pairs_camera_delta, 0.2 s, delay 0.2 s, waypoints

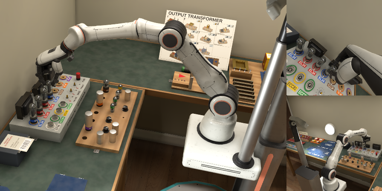R -440 -61 1749, -12 80 59, -99 -13 -3, 10, tips 22 45 176, 22 89 178, 9 64 88, -14 61 80, -31 59 72. Base. Camera 1152, 9 -81 -58

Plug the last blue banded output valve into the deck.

position x=+0 y=-4 z=-3 rotation rx=-0.1 ry=+0.1 rz=-0.3 grip=-10 thumb thumb_x=+5 thumb_y=+41 thumb_z=-18 index index_x=+8 index_y=-42 index_z=-19 middle middle_x=+0 middle_y=-1 middle_z=+1 ring ring_x=+0 ring_y=+0 ring_z=+0 little little_x=+1 little_y=+0 little_z=+0 | base forward=+0 left=+0 turn_left=+0.0
